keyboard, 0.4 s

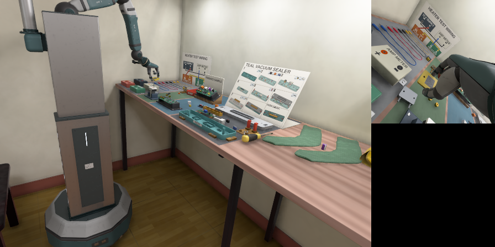R -215 301 1710, 19 97 16, 72 -25 65, 25, tips 15 19 124, 15 72 125, 6 44 65. Base. Camera 428, 2 36 93, 100 -6 0

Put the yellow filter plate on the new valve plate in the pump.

> d1 r10 s70 k6 e5 j7 x14 middle 0 1 -1
